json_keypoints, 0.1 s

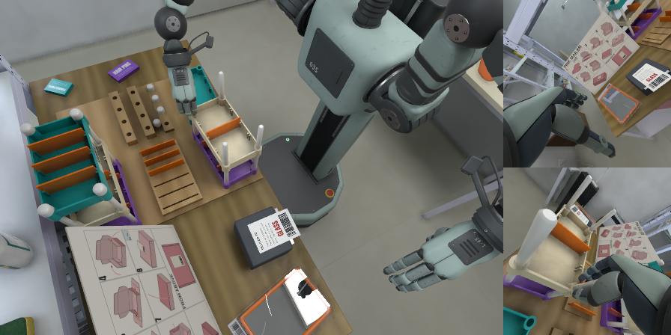R 471 -110 964, -1 -1 -100, 35 94 -1, 13, tips 12 24 105, 18 52 106, 4 47 104, -10 43 102. L 339 448 1118, 0 0 -100, -100 0 0, 81, tips 13 10 103, 18 -89 104, 3 -89 105, -11 -90 102. Base. Camera 631 344 1576, -30 -33 -90, -84 54 8
{"right": {"points": [471.6, -109.5, 1083.5, 465.2, -125.4, 963.6, 476.6, -94.9, 963.4], "thumb": [12.0, 24.0, 105.3], "index": [17.8, 51.5, 106.0], "middle": [3.8, 46.8, 104.4], "ring": [-10.3, 42.9, 102.3]}, "left": {"points": [338.5, 448.1, 1237.7, 288.3, 447.8, 1117.6, 388.9, 447.8, 1117.7], "thumb": [12.6, 10.3, 103.3], "index": [17.7, -89.0, 104.3], "middle": [3.3, -89.5, 105.3], "ring": [-10.6, -90.1, 102.1]}, "base": [0.0, 0.0, 0.000]}

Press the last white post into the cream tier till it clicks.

{"right": {"points": [473.3, -113.3, 1067.6, 462.6, -134.3, 948.0, 477.7, -93.8, 947.3], "thumb": [13.0, 19.0, 104.3], "index": [17.8, 58.5, 106.0], "middle": [3.8, 56.8, 105.4], "ring": [-10.3, 57.9, 102.3]}, "left": {"points": [340.9, 447.2, 1237.8, 290.3, 447.0, 1117.9, 390.9, 447.0, 1117.7]}}
